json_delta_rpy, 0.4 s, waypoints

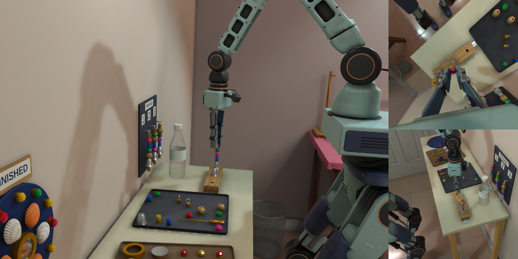R 446 -114 149, 0 0 -100, 39 92 0, 17. Base. Camera 341 1151 499, 14 -96 -24, -99 -15 4

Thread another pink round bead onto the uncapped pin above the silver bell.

{"arm": {"position": {"x": 0.7, "y": -0.8, "z": -52.8}, "grip": 0.00}, "base": {"forward": -0.1, "left": -0.1, "turn_left": 0.0}}
